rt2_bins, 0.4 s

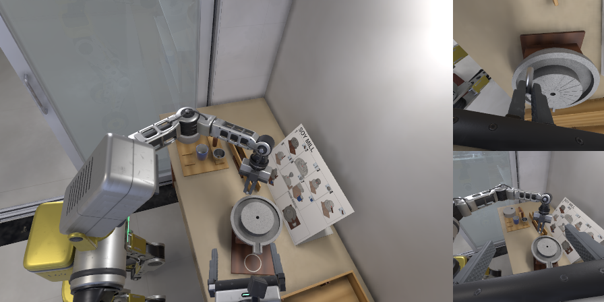R 383 -150 568, 16 89 -42, 97 -7 21, 110. L 519 176 193, -18 -33 -93, 89 -46 0, 10. Base. Camera 259 -297 1162, 17 55 -81, 98 -14 11

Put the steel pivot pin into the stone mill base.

0 128 128 128 128 128 128 0 140 99 132 95 144 171 255 128 128 128
